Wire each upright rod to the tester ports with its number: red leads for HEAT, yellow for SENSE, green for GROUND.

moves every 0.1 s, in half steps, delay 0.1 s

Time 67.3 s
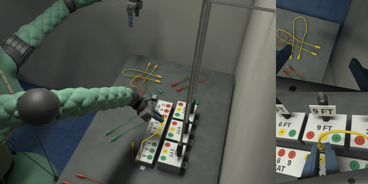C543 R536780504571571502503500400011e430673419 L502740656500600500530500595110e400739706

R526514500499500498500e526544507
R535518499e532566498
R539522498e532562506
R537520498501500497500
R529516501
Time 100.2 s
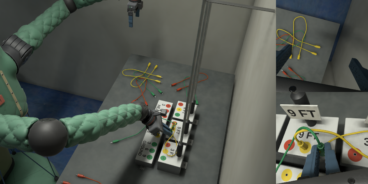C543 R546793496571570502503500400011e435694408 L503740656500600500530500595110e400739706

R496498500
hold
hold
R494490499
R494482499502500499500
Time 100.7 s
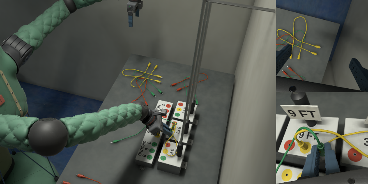C543 R546793496571570502503500400011e435694408 L503740656500600500530500595110e400739706

R494476499
R496476500e504492514
R497478499
R497480499
R498484497
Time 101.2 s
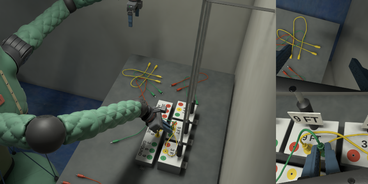C543 R546788496571570502503500400011e433691408 L502740656500600500530500595110e400739706

R499482498
R497480499499500498500
R497478499
R497480499
R497480499
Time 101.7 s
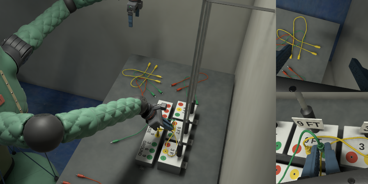C543 R546783496572570502503500400011e432688408 L503740656500600500530500595110e400739706

R497480499e503494512
R499480498
R497482499
R496482498
R496486498
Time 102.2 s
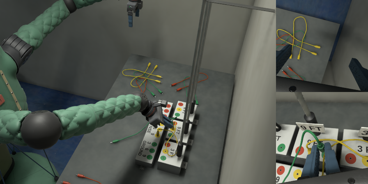C543 R546779496572570502503500400011e431685408 L503740656500600500530500595110e400739706

hold
hold
hold
R500500504
R503504512
R505510516
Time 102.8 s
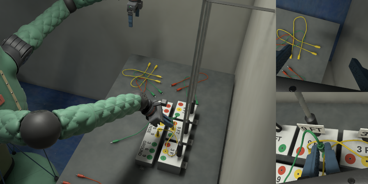C543 R546779497572570502503500400011e432686409 L503740656500600500530500595110e400739706

R506516513
R502522506e520522523
R498526501
R497526499
R496526498
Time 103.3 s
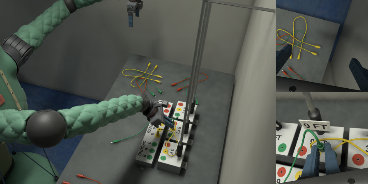C543 R548785499572570502503500400011e434690411 L503740656500600500530500595110e400739706

R495520492
R491514487
R487506480
R484500475e497504492
R483498473e496502491
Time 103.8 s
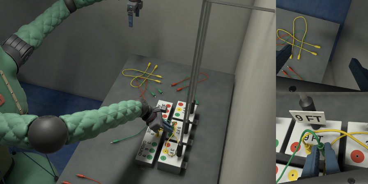C543 R546790496572570502503500400011e433692407 L503740656500600500530500595110e400739706

R483496478e497502492
R491498487
R500498496
R505496508
R511494517
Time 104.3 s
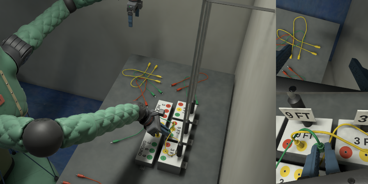C543 R544790493572570502503500400011e433691406 L503740656500600500530500595110e400739706

R510496515
R504498509
R500500504
R498504501
R497508499
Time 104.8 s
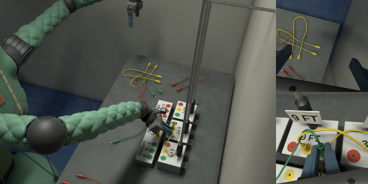C543 R546791496572570502503500400011e434693408 L503740656500600500530500595110e400739706

R498508497
R498510497
R499508498
R497504499
Re510506515
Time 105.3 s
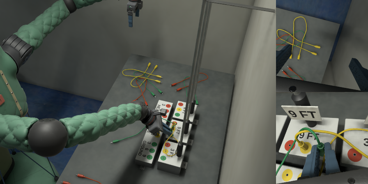C543 R546793496572570502503500400011e435695408 L503740656500600500530500595110e400739706

hold
hold
hold
R499504498501500502500
R499510498500500504500
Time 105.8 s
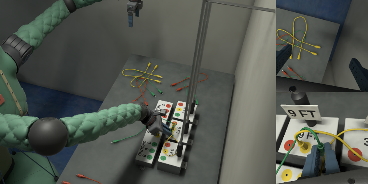C543 R546793496572570502503500400011e435694408 L503740656500600500530500595110e400739706

R499514498
R500516500499500503500
R500522500500500504500
R500528500500500507500
hold
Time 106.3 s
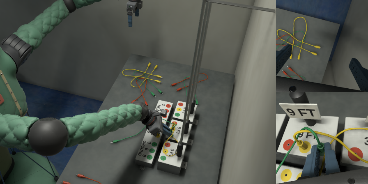C543 R546794496571570502502500400011e436695409 L502739656500600500530500595110e400738706

hold
R499518498500498504500
R499506498501498502500e506508510
R497500499500500500500e505502511
R497494499
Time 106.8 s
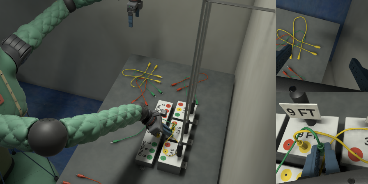C543 R546794496571570502503500400011e435695409 L503740656500600500530500595110e400738706

hold
hold
R497496499
hold
hold
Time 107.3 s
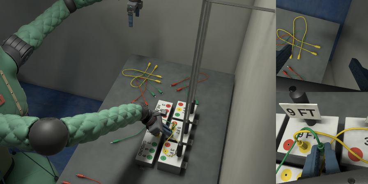C543 R546794496571570502503500400011e435694409 L503740656500600500530500595110e400739706

R497496499502500499512
hold
hold
hold
R497496499
R492490498
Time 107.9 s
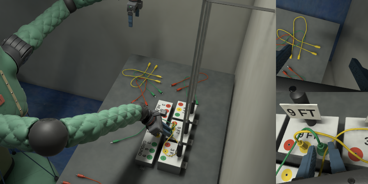C543 R546794496571570502503500400023e435695408 L503740656500600500530500595110e400739706

R482482497
R469468496
R456456498498500501500e487468499
R442444499496498505500e479448501
R431438499492496510500e474438505
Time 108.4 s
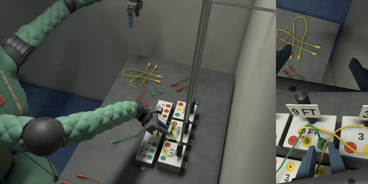C543 R539786496571571502503500400023e430685405 L503740656500600500530500595110e400739706

R421438503486494516500e471430514
R414446507482494524507
R407456514480492527500
R403464519479490530500e484450531
R400470522478488533500e489458535
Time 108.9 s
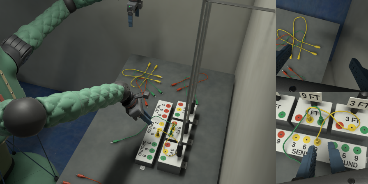C543 R516772498557582494511486402030e420666408 L502740656500600500530500595110e400739706

R397472525478488533500e493466533
R399476524481488534500e497476528
R399474524482486535500e500482526
R399474524484486534500e503488524
R401476523487486535500e506494525
